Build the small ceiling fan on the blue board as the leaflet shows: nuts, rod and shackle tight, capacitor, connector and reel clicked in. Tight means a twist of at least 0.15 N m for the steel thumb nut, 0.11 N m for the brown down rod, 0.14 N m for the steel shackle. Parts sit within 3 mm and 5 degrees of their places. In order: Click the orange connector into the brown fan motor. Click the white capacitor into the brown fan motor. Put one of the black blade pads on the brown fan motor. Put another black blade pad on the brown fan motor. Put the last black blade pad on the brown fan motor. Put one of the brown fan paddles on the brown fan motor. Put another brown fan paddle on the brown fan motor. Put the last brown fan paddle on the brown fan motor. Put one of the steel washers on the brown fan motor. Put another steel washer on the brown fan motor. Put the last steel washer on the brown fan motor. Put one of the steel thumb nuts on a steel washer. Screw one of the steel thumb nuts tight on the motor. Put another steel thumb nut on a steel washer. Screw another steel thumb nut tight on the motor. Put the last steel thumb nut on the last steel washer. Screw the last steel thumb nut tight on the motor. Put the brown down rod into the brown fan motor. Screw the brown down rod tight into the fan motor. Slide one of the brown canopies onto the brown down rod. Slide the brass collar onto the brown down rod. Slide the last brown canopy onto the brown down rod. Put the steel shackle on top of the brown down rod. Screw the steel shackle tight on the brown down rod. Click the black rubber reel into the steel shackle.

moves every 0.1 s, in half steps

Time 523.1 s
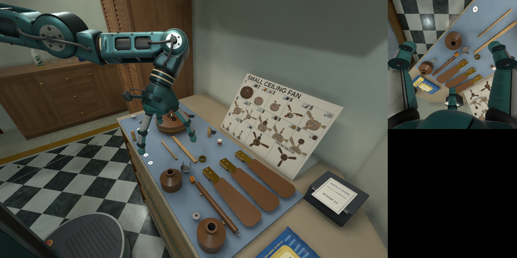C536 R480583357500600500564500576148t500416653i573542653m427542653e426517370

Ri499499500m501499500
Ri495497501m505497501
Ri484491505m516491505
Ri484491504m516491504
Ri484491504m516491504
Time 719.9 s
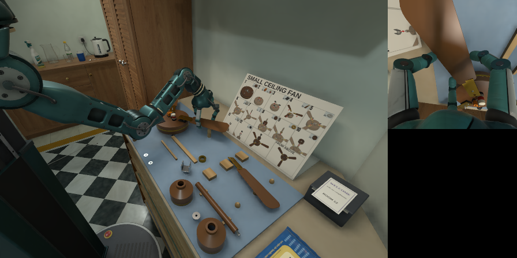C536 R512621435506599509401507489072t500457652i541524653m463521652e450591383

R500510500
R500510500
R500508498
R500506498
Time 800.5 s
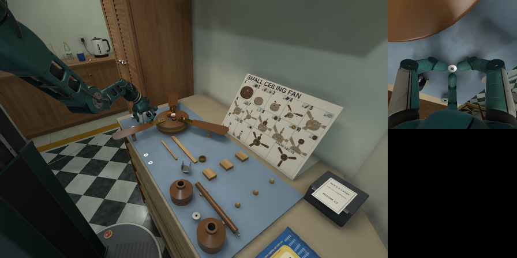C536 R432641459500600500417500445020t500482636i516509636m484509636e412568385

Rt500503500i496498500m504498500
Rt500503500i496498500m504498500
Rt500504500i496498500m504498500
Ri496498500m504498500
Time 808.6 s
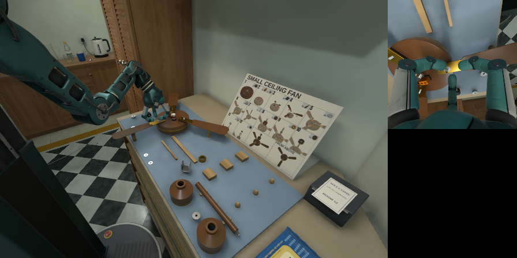C536 R455619433499600498402499519027t500478637i519511637m482511636e419573375

R483520393494520503500
R480540386496524501500
R480550390498524500500
R480552402502520498500
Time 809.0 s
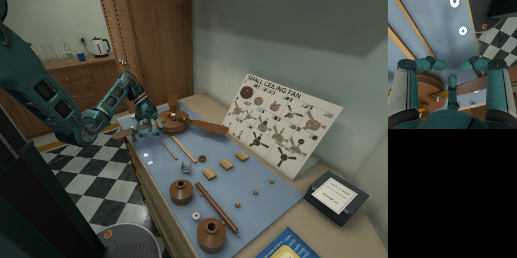C536 R450626410498600497406499535027t500478637i519511637m482511636e414580357

R482548418504516497500
R486536441504512497500
R489522465504508497500
R494510485502504498500
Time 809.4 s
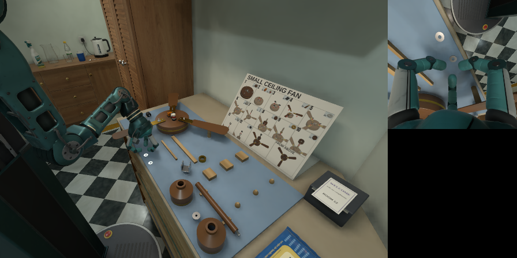C536 R447633397500600500410500544027t500478637i519511637m482511636e410582343

hold
hold
hold
hold
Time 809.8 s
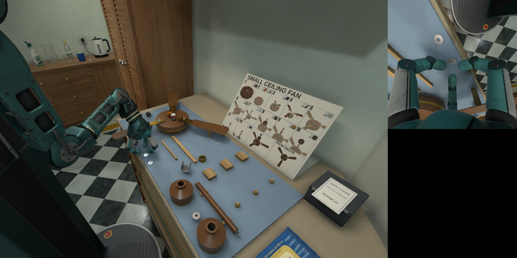C536 R447634396500600500410500545027t500478637i519511637m482511636e409582342

hold
hold
R500510500
R500522500
R500530500
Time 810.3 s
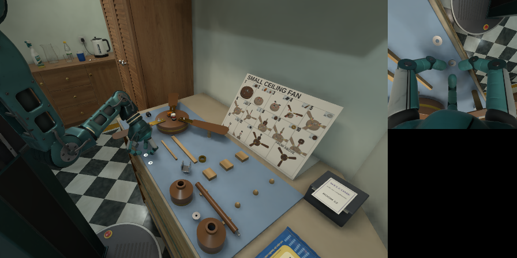C536 R447636396500600500410500545027t500478637i519511637m482511636e409582342

R500532500
R500524500
R500514500
R500506500
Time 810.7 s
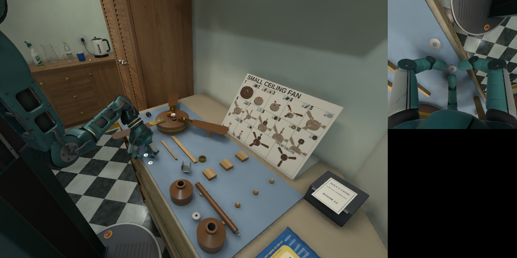C536 R447641396500600500410500545027t500478637i519511637m482511636e409582342

hold
hold
Rt500505500i496497500m504498500
hold
Rt500505500m504498500
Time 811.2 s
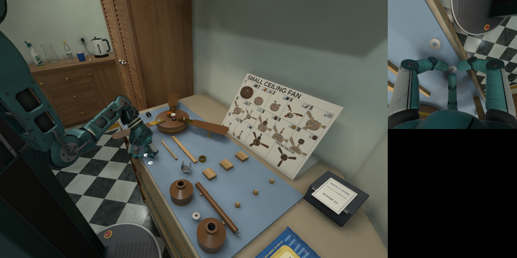C536 R447641396500600500410500545021t500481636i517510637m484509636e409582342

Rt500504500i496497500m504498500
Rt500504500i496497500m504498500
Rt500504500i496498500m504498500
Rt500504500i496497500m504498500
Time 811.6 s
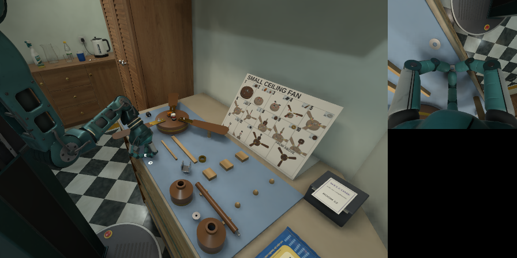C536 R447641396500600500410500545012t500486637i513507637m488507636e409582342

Rt500500499i499499499m501499499
Rt500502498i496498497m504498497
Rt500503497i495497496m505497496
Rm504497497
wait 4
R502498500
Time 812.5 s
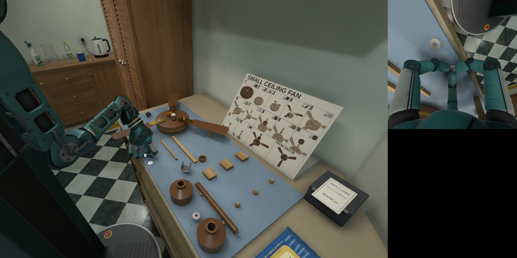C536 R447641396500600500410500544012t500486636i513507636m488507636e409582342

R502494500
R500490500
R500482500
R500474500
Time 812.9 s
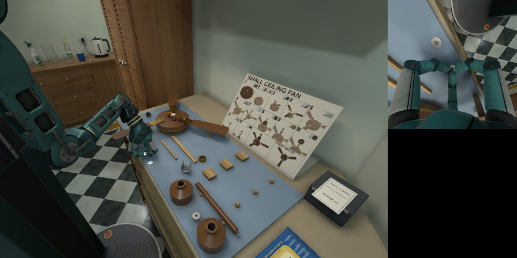C536 R447638396500600500410500544012t500486636i513507637m488507636e409582342

R500470500
R500476500
R500484500
hold
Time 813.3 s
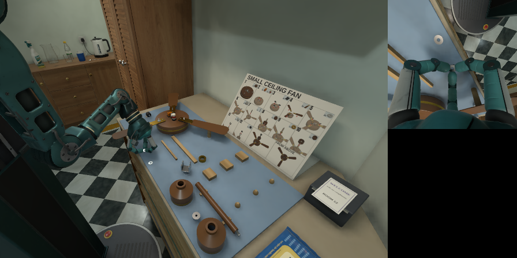C536 R447634396500600500410500544012t500486636i513507637m488507636e409582342

hold
hold
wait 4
R510496511
R521490523498500502500
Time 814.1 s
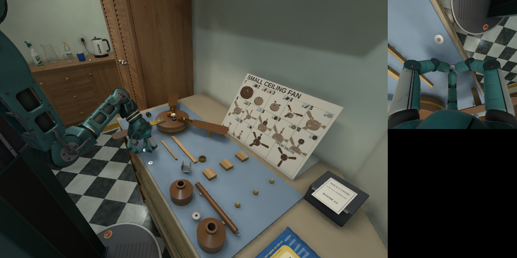C536 R448634397500600500410500544012t500486636i513507637m488507636e410582343

R538482543496498503500
R553474561496496503500
R568466577498490502500
R577460586498486502500
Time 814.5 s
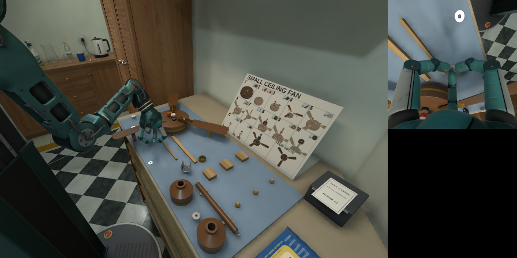C536 R458629409498600498409499541012t500486636i513507637m488507636e417579358

R581460589500482502500
R579462588500478500500
R577470584500476500500
R572480583502476500500
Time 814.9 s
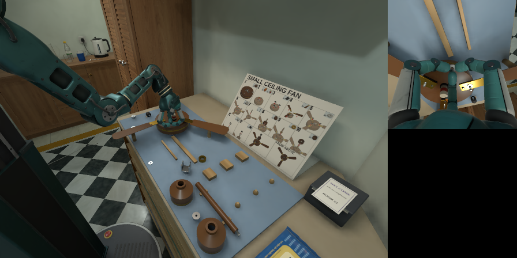C536 R475621428497600496404498527012t500486636i513507637m488507636e429570377

R561492576504478497500
R548498566505480495500
R533504548507486495500
R518504530t500502499
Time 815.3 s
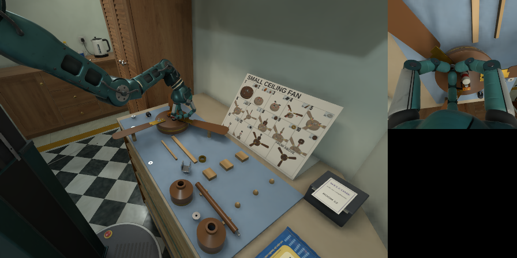C536 R487620442498600498401499513012t500486636i513507637m488507636e437560388

R506504513504498497500
hold
hold
hold
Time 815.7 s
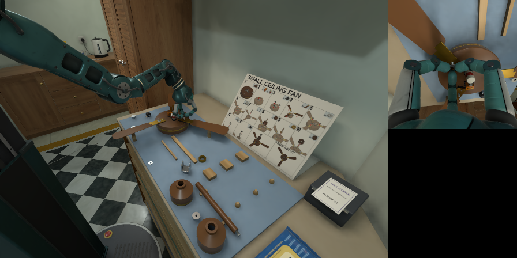C536 R487620443499600500401500512012t500486636i513507636m488507636e437559389

hold
hold
hold
R502504500
R502508500
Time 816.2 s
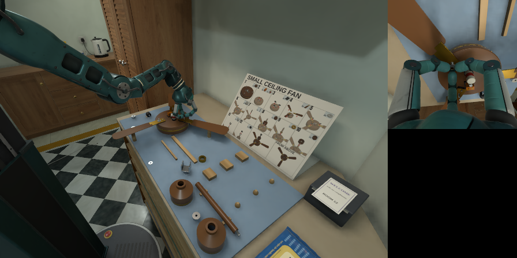C536 R487621444500600500401500512012t500486636i513507636m488507636e437559389

R502510498
R500510498
R500508500
R500506500
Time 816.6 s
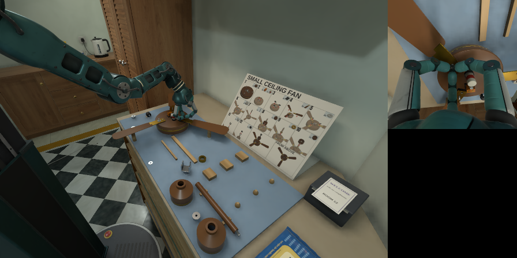C536 R487623443500600500401500512012t500486637i512507636m488507636e437559389

hold
Ri496498497
Rt500501499i497498498m503498498
hold
hold
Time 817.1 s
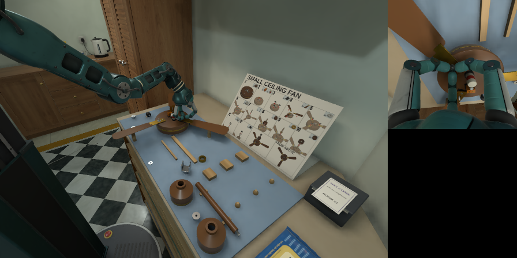C536 R487623443500600500401500512012t500486636i512507636m488507636e437559389

R502506500
R502512500
R502514500t500502499
R502512500
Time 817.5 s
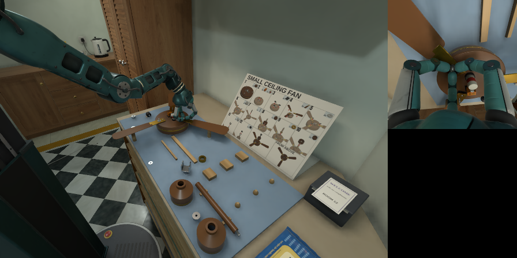C536 R487625443500600500401500512012t500486636i512507636m488507636e438558389

Rm504498497
Ri496497497
hold
hold
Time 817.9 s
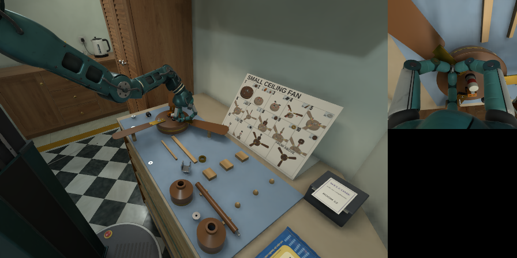C536 R488626444500600500401500512012t500486636i512507636m488507636e438558389

Rt500501499i498499498m502499498
Rt500500501i499500500m501500500
Rt500499500i501501500m499500500
Rt500498500i502501500m498501500
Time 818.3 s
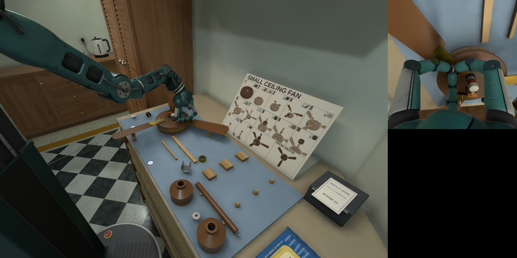C536 R488626443500600500401500512013t500485637i513508637m488507636e438558389

Rt500497500i502501500m497501500
Rt500495500i504502500m495503500
Rt500495500i504503500m495503500
Rt500496500
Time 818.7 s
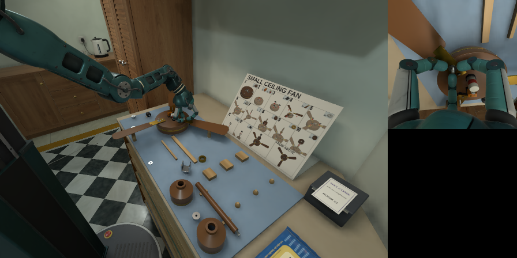C536 R488626443500600500401500512023t500480637i517510636m483510636e438558389

hold
hold
hold
hold
